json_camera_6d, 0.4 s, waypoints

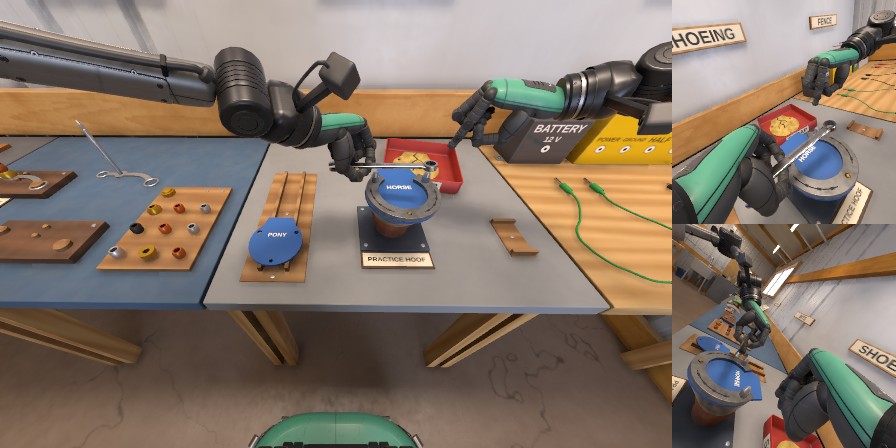R 209 -143 392, -52 44 74, -79 -57 -22, 0, tips 21 44 80, 17 47 124, 6 44 74, -10 40 67, -22 39 60. L 54 -85 385, 46 64 61, -44 76 -47, 0, tips 17 -41 106, 20 -50 107, 6 -45 63, -10 -43 56, -22 -42 51. Base. Head 0 34. Camera 372, 0 -68 -73
{"right": {"position": [0.209, -0.143, 0.392], "rotation": [-0.329, 0.693, -0.641, -0.790, -0.574, -0.215], "gripper": 0.000, "thumb": [0.021, 0.044, 0.080], "index": [0.017, 0.047, 0.124], "middle": [0.006, 0.044, 0.074], "ring": [-0.010, 0.040, 0.067], "little": [-0.022, 0.039, 0.060]}, "left": {"position": [0.054, -0.085, 0.385], "rotation": [0.767, 0.051, -0.639, -0.442, 0.764, -0.470], "gripper": 0.000, "thumb": [0.017, -0.041, 0.106], "index": [0.020, -0.050, 0.107], "middle": [0.006, -0.045, 0.063], "ring": [-0.010, -0.043, 0.056], "little": [-0.022, -0.042, 0.051]}, "base": [0.000, 0.000, 0.000], "head": [-0.001, 0.600]}

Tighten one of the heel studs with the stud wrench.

{"right": {"position": [0.209, -0.143, 0.393], "rotation": [-0.330, 0.693, -0.641, -0.790, -0.574, -0.214], "gripper": 0.000, "thumb": [0.021, 0.044, 0.080], "index": [0.017, 0.047, 0.125], "middle": [0.006, 0.044, 0.074], "ring": [-0.010, 0.040, 0.067], "little": [-0.022, 0.039, 0.060]}, "left": {"position": [0.011, -0.074, 0.380], "rotation": [0.872, -0.133, -0.471, -0.161, 0.830, -0.534], "gripper": 0.000, "thumb": [0.020, -0.057, 0.096], "index": [0.023, -0.036, 0.097], "middle": [0.006, -0.045, 0.062], "ring": [-0.010, -0.043, 0.057], "little": [-0.021, -0.041, 0.051]}, "base": [0.000, 0.000, 0.000], "head": [-0.001, 0.600]}
